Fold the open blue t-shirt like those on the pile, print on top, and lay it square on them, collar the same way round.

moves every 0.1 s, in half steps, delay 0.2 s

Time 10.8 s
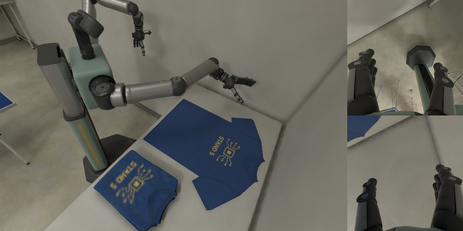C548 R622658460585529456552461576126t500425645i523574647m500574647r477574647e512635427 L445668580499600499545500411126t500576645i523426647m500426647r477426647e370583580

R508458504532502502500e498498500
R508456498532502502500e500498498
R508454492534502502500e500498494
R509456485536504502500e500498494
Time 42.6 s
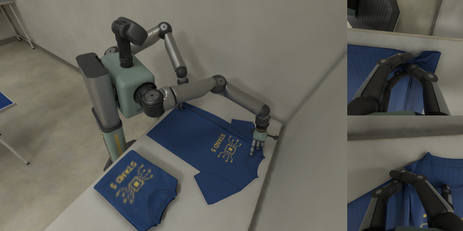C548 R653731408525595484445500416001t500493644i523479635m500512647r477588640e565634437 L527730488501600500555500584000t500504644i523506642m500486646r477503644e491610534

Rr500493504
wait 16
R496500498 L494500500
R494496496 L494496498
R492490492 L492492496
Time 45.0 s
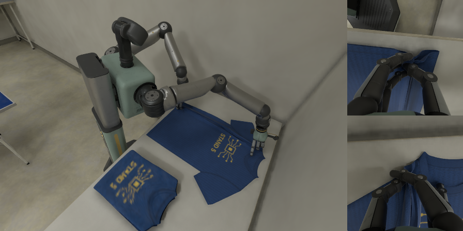C548 R652729406525596484445500416000t500494644i523479635m500512647r477580644e565632438 L526728486500600500555500584000t500503643i523507641m500485647r477505644e491609534

R489476487r500499500 L491482489t500476483
R489476487 L490482491
R489476485r500499500 L489480491
R487476487r500499500 L489480491
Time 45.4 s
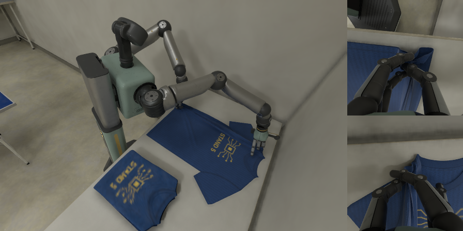C548 R650724404525596484445500416000t500494644i523479635m500512647r477579645e564628438 L524724484500600500555500584000t500501642i523509640m500484647r477506643e490606534

R487476487 L490482491
R491478487 L490484491
R493482490 L490486493i500501500
R492486494 L492488496e498490494
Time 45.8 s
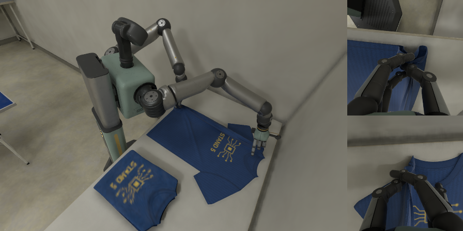C548 R648719401525595484445500416000t500494644i523479635m500512647r477578645e563625439 L523720482500600500555500584000t500500642i523510639m500484647r477507643e489604533

R494488496 L494492498
R496492498 L496496500m500522492
hold
hold
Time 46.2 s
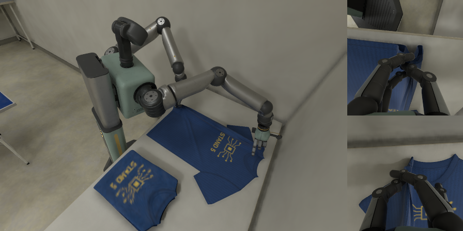C548 R647717399525596484445500416000t500494644i523479635m500512647r477578645e562623439 L522718481500600500555500584000t500500642i523510640m500484647r477507643e488602532

Lm500523491
hold
L496498500
R494494498 L494496500
R490490493 L492494498
R485482489 L490490495
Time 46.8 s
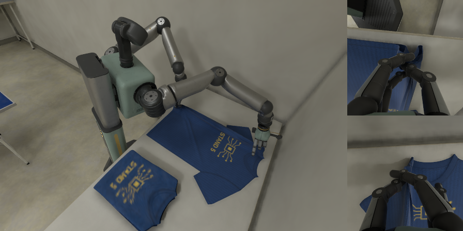C548 R647717399525596484445500416000t500494644i523479635m500512647r477578645e562623439 L522718481500600500555500584000t500500642i523510640m500483648r477507643e488602532

R479474483 L489488491
R475468478 L485484489
R473464476 L483482489
R471464476 L483482489
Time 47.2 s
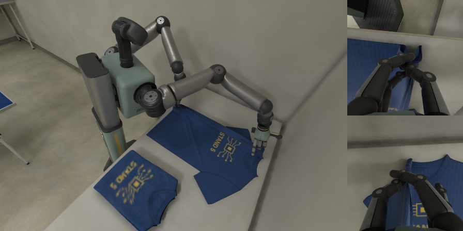C548 R643712396525595484445500416000t500494644i523479635m500512647r477578645e561620440 L520716479500600500555500584000t500499642i523510640m500483648r477507643e487601532

R471464476 L483482487
R471464476 L483482487
R471466476 L483482489
R471464476 L483480489
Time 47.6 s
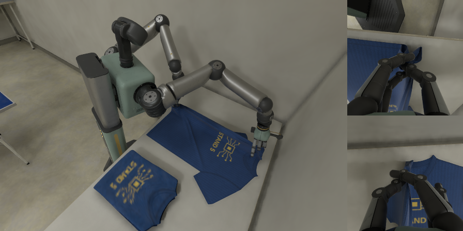C548 R638705390525595484445500416000t500494644i523479635m500512647r477578645e559615441 L517712476500600500555500584000t500499642i523510640m500483648r477508642e486599531

R471464476e492474492 L483480489
R471464476 L483482487
R471464476 L483482487
R471464476 L483482487
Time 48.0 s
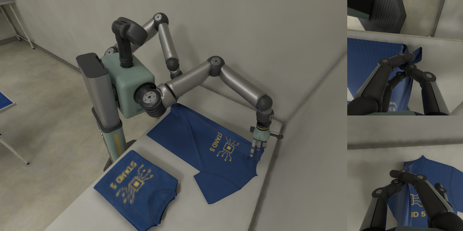C548 R632698385525595484446500416000t500494644i523479635m500512647r477578645e556609441 L514708473500600500555500584000t500499641i523510640m500483648r477508642e485596531

R471464476 L483482489
R471464476 L483482489e492486494
R471464476 L483482489
R471464474 L483482487
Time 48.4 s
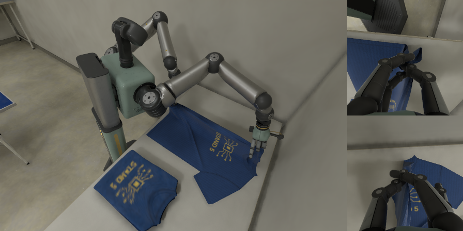C548 R627690380525595484446500416000t500494644i523479635m500512647r477578645e554605440 L511705471500600500555500584000t500499641i523510640m500483648r477508642e483594529

R471464476 L483480487
R473464476 L483482489
R471464476 L483482489
R471466476 L483482489
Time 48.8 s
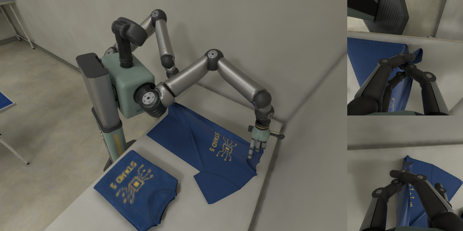C548 R622684375525595484446500416000t500494644i523479635m500512647r477578645e553602440 L508701468500600500555499584000t500499641i523510640m500483648r477508642e482592528

R471464476 L483482487
R471464476 L485482487
R471464476 L483482489
R471464474 L483482489
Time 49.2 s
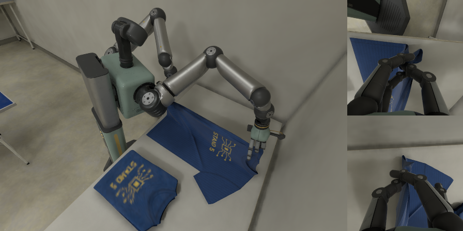C548 R616676369526595484446500416000t500494644i523479635m500512647r477578645e550596438 L505697465500600500555499584000t500499641i523510640m500483648r477508642e481589527

R473466476 L483482489
R473466476 L483482487
R471464474e489476481 L483482487
R473466476 L483482489
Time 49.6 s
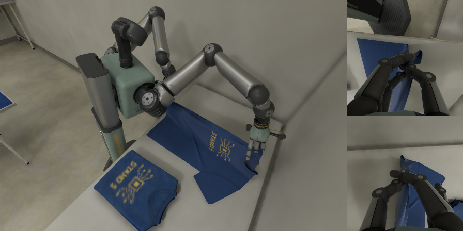C548 R610668364526595484446500416000t500494644i523479635m500512647r477578645e548592435 L502693462500600500555499584000t500499641i523510640m500483648r477508642e480587526

R475470480 L485484491
R481476485500500502500 L488488493
R489482491 L492492498
R494490494 L494496500
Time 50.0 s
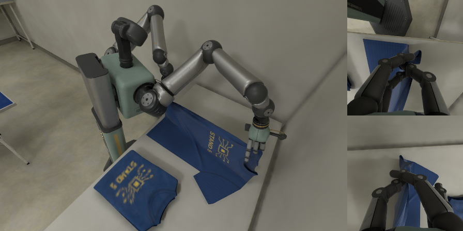C548 R606663359525595484446500416000t500494644i523479635m500512647r477578645e546588433 L499690460500600500555499584000t500499641i523510640m500483648r477508642e478586525

hold
R498496500
hold
hold
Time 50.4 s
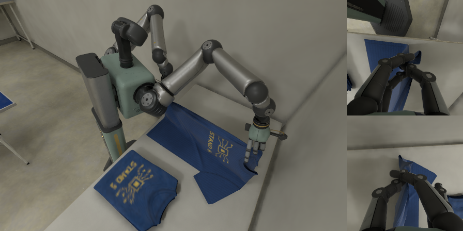C548 R605662358525596484446500416000t500494644i523479635m500512647r477578645e546588432 L499690459500600501555499584000t500499641i523510640m500483648r477508642e478586525

hold
hold
hold
hold
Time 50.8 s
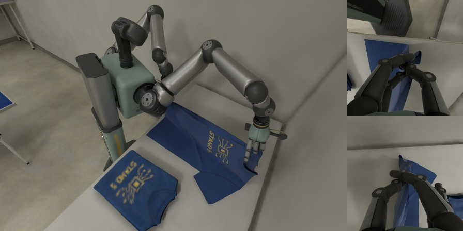C548 R605662358525596484446500416000t500494644i523479635m500512647r477578645e546588432 L499690459500600501555499584000t500499641i523510640m500483648r477508642e478586525

hold
hold
hold
hold
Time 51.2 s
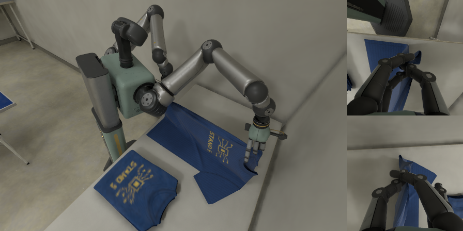C548 R605662358525596484446500416000t500494644i523479635m500512647r477578645e546588432 L499690459500600500555499584000t500499641i523510640m500483648r477508642e478586525

hold
R502502502 L498500502498500500500
R506506506 L500504504498500502500
R511510511 L504508506496500504500
R515514513 L508510508494500504500
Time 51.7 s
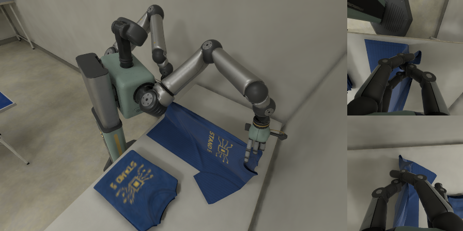C548 R605662359525596484446500416000t500494644i523479635m500512647r477578645e546588432 L499690459500600500555500584000t500499641i523510640m500483648r477508642e478586526

R517520515 L509512513494500504500e501510518
R519522519500500498500 L509512513494500504500
R519522519 L509512513494498504500
R519522519 L509512513494498504500
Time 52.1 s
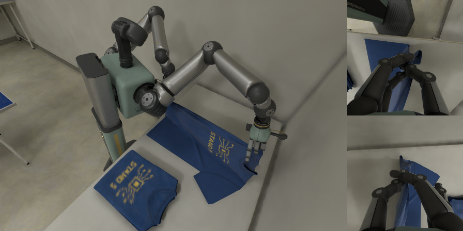C548 R609666362524596484446500416000t500494644i523479635m500512647r477578645e548591434 L501692461497600496555505583000t500499641i523510640m500483648r477508642e479589530

R521522519 L509514513494500506500
R521522517 L509514511492500506500
R519522517 L511514513492500504500
R517522519 L511514513494500504500
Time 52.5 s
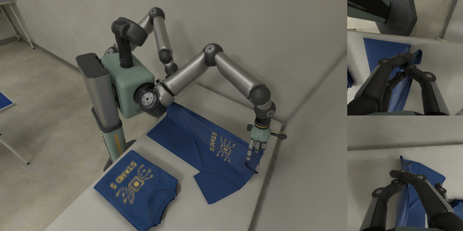C548 R614672366525595484445500416000t500494644i523479635m500512647r477578645e550595436 L504695463493599491555511583000t500499641i523510640m500483648r477508642e480593534

R519522519 L509514513494500504500
R521522517 L509512513494500504500
R519522517 L509512513494498506500
R519522519 L509514511494500506500t500479485
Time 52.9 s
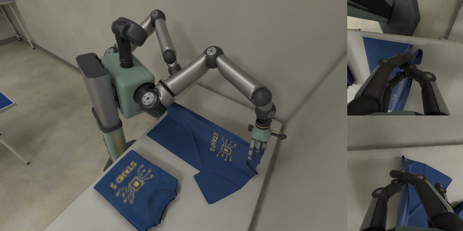C548 R619678370525596484445500416000t500494644i523479635m500512647r477578645e551598437 L506698466491598485554517582000t500499641i523510639m500483648r477508642e481596539

R519522519 L509514513492500504500
R519522519 L511514513492500504500
R519522519 L511514513494500504500
R521522519e508512498 L509514513494500504500
